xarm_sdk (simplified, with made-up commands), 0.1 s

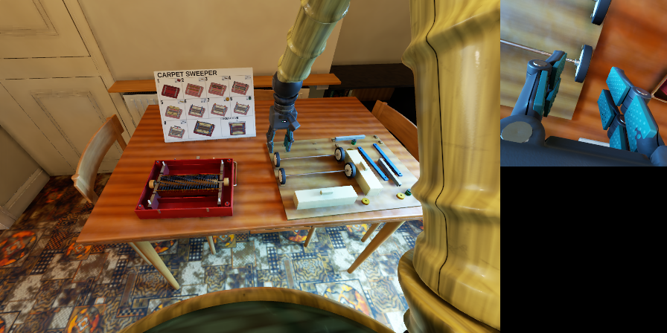R 715 -206 889, 0 1 -100, 3 100 1, 50. Base. Head -8 44. Camera 131 -12 1372, 71 -11 -70, -15 -99 0
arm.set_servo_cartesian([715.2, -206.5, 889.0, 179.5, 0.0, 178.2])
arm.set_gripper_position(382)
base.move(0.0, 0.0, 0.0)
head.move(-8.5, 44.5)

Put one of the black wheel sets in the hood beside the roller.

arm.set_servo_cartesian([716.2, -206.8, 873.8, 179.6, 0.4, 178.2])
arm.set_gripper_position(193)
base.move(0.1, 0.0, 0.0)
